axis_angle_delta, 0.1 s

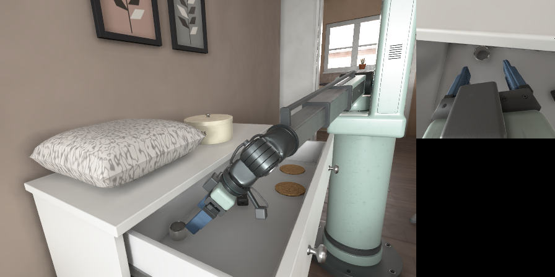R 361 982 61, 66 18 -73, 28 -96 2, 77. Camera 67 1358 377, 54 -81 -25, -84 -54 -7

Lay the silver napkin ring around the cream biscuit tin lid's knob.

position: 0.6 1.5 0.0; rotation: 0.11 -0.38 -0.92 10.1
